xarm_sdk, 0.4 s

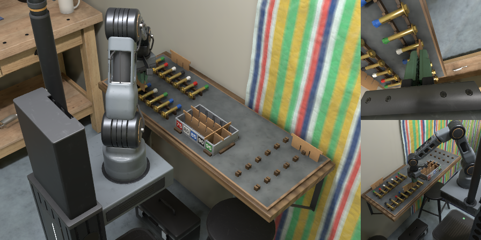R 347 289 158, 0 0 -100, -99 17 0, 2. Base. Camera -513 -939 1216, 50 58 -65, 76 -65 1
arm.set_servo_cartesian([347.4, 289.2, 157.7, 179.9, -0.1, -99.6])
arm.set_gripper_position(20)
base.move(0.0, 0.0, 0.0)

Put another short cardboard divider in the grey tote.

arm.set_servo_cartesian([356.0, 235.0, 154.6, 179.8, -0.4, -116.3])
arm.set_gripper_position(2)
